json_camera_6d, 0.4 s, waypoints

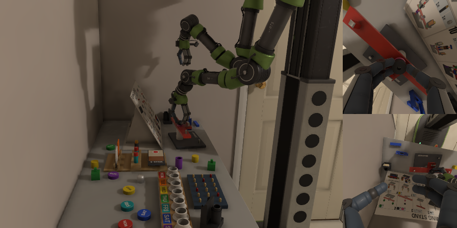R 66 -271 1686, -2 96 28, 34 27 -90, 46, tips 0 -32 130, 12 31 131, -12 31 131. L 42 34 1537, 3 97 23, -78 -13 62, 22, tips 0 20 145, 12 -19 146, -12 -19 146. Base. Camera 578, 2 -96 -28
{"right": {"position": [0.066, -0.271, 1.686], "rotation": [0.940, -0.080, 0.331, 0.340, 0.268, -0.901], "gripper": 0.046, "thumb": [0.000, -0.032, 0.130], "index": [0.012, 0.031, 0.131], "middle": [-0.012, 0.031, 0.131]}, "left": {"position": [0.042, 0.034, 1.537], "rotation": [-0.628, 0.198, -0.753, -0.778, -0.128, 0.615], "gripper": 0.022, "thumb": [0.000, 0.020, 0.145], "index": [0.012, -0.019, 0.146], "middle": [-0.012, -0.019, 0.146]}, "base": [0.000, 0.000, 0.000]}

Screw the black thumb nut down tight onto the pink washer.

{"right": {"position": [0.066, -0.271, 1.686], "rotation": [0.940, -0.080, 0.331, 0.340, 0.268, -0.901], "gripper": 0.046, "thumb": [0.000, -0.032, 0.130], "index": [0.012, 0.031, 0.131], "middle": [-0.012, 0.031, 0.131]}, "left": {"position": [0.043, 0.033, 1.536], "rotation": [-0.573, 0.212, -0.792, -0.819, -0.111, 0.563], "gripper": 0.021, "thumb": [0.000, 0.021, 0.145], "index": [0.012, -0.020, 0.146], "middle": [-0.012, -0.020, 0.146]}, "base": [0.000, 0.000, 0.000]}
